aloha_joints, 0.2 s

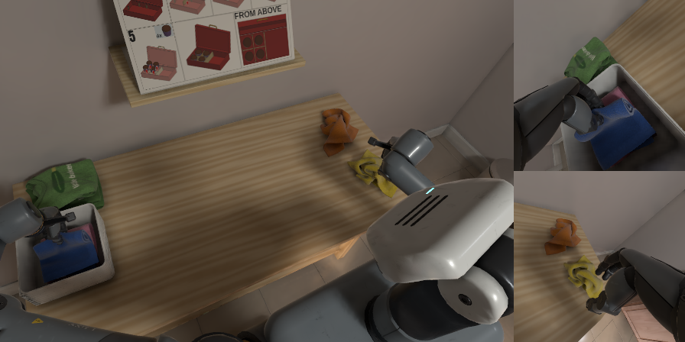R joints -24 52 9 132 19 -90 73, 402 -478 963, -1 2 -100, 56 -83 -2, 50, tips 17 13 123, 27 80 125, 6 80 125, -16 80 121. L joints 76 74 -117 64 -49 30 163, 602 434 873, -25 1 -97, -97 5 25, 3, tips 11 -41 121, 25 -58 124, 6 -63 125, -13 -56 122. Torso joints 707. Base. Camera 66 227 1757, 48 -34 -81, -46 -88 10
[1.330, 1.284, -2.049, 1.121, -0.850, 0.526, 2.844, 0.03, 0.011, -0.041, 0.121, 0.025, -0.058, 0.124, 0.006, -0.063, 0.125, -0.013, -0.056, 0.122, -0.420, 0.902, 0.164, 2.296, 0.326, -1.565, 1.281, 0.52, 0.017, 0.013, 0.123, 0.027, 0.080, 0.125, 0.006, 0.080, 0.125, -0.016, 0.080, 0.121, 0.707, 0.000, 0.000, 0.000]

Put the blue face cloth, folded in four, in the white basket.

[1.293, 1.282, -2.026, 1.123, -0.833, 0.468, 2.818, 0.00, 0.022, -0.072, 0.105, 0.023, -0.040, 0.116, 0.006, -0.050, 0.119, -0.014, -0.056, 0.121, -0.421, 0.902, 0.164, 2.297, 0.326, -1.565, 1.281, 0.53, 0.016, 0.014, 0.123, 0.026, 0.080, 0.125, 0.006, 0.080, 0.125, -0.015, 0.081, 0.121, 0.707, 0.000, 0.000, 0.000]
